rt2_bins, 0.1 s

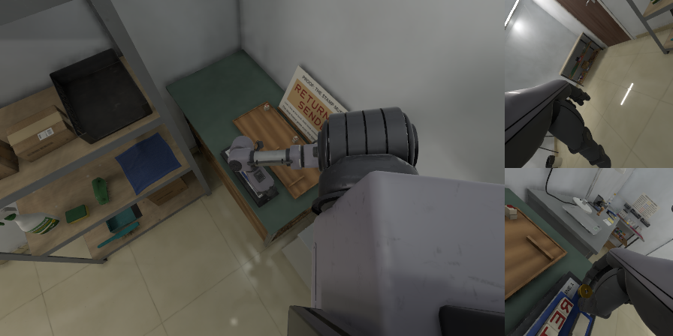R 156 -375 860, -3 3 -100, -77 64 4, 23, tips 14 25 124, 22 63 126, 5 63 126, -11 40 66, -27 38 60. L 276 281 932, -1 34 -94, -92 -37 -12, 96, tips 15 12 123, 26 -105 124, 5 -106 125, -16 -106 122, -40 -102 103. Base. Head -83 66. Camera 167 -59 1751, 5 -40 -91, -99 -12 0

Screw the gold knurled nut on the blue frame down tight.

0 128 128 128 128 128 86 239 128 130 127 128 127 127 128 127 127 128 128 128 128 128 128 128 128 128 128 128 128 0 128 128 128 128 128 128 128 128 128 128 128 128 128 128 128 128 128 128 128 128
